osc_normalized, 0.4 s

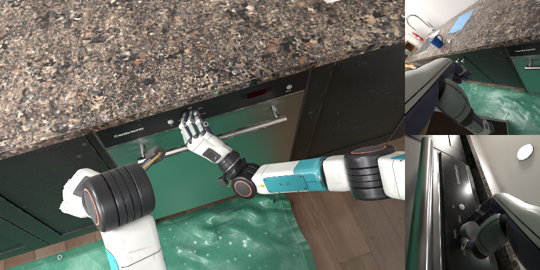R 643 -309 823, 71 -71 0, 56 57 60, 34, tips 16 23 122, 22 71 123, 3 73 124, -13 62 119, -27 64 108. L 600 21 1057, 0 0 -100, -100 0 0, 93, tips 15 10 122, 21 -103 119, 4 -105 123, -13 -106 119, -28 -101 98. Camera 282 113 1694, 31 -39 -87, -87 -48 -10

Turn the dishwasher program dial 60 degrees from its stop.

[-0.060, 0.138, 0.001, 0.004, 0.035, 0.001, -0.02, -0.005, -0.046, 0.000, -0.004, 0.064, -0.003, 0.000, 0.054, -0.004, 0.000, 0.084, 0.000, 0.002, 0.074, -0.003, 0.000, 0.000, 0.000, 0.000, 0.000, 0.000, -1.00, 0.000, 0.000, 0.000, 0.000, 0.000, 0.000, 0.000, 0.000, 0.000, 0.000, 0.000, 0.000, 0.000, 0.000, 0.000]
